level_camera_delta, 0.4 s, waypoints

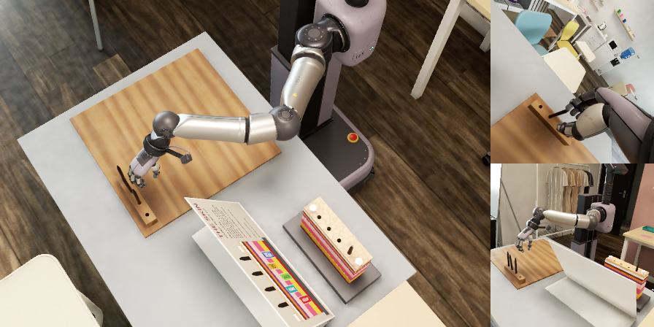R -292 1399 652, 1 100 1, -82 1 -58, 24, tips 12 21 105, 18 58 105, 3 58 106, -11 58 102. Base. Camera 1576, -2 90 45, 100 2 0

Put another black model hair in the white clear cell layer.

R446516485499500501501t500500500r500500500 B500500500
